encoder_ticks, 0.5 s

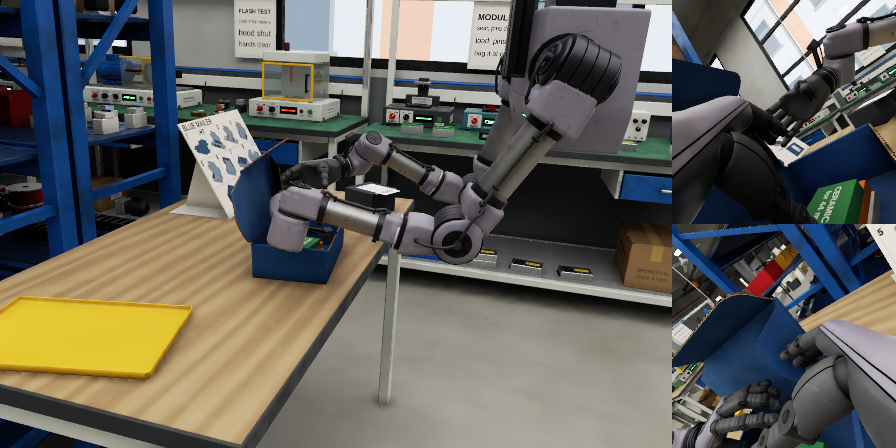R joints 8 7 109 62 -58 39, 552 -111 169, 8 98 -21, 99 -10 -7, 94, tips 15 -7 125, 25 100 126, 5 103 125, -16 101 122, -39 97 106. L joints 24 -5 79 79 -80 -72, 550 -23 97, 10 -75 -65, -17 63 -75, 91, tips 15 5 125, 25 -101 126, 5 -101 126, -16 -101 122, -39 -99 105. Torso joints 444. Base. Camera 316 1220 498, 11 -95 -30, -99 -13 4
2137,2129,3292,2753,1385,2488,94,15,-7,125,25,100,126,5,103,125,-16,101,122,-39,97,106,2316,1991,2952,2943,1139,1230,91,15,5,125,25,-101,126,5,-101,126,-16,-101,122,-39,-99,105,444,0,0,2048

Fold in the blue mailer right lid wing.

2184,2270,3287,2867,1238,2383,93,15,-7,125,26,100,126,5,102,126,-16,101,122,-39,98,105,2311,1996,2940,2953,1141,1210,95,10,31,114,25,-100,126,5,-101,126,-16,-101,122,-39,-99,106,443,0,0,2048
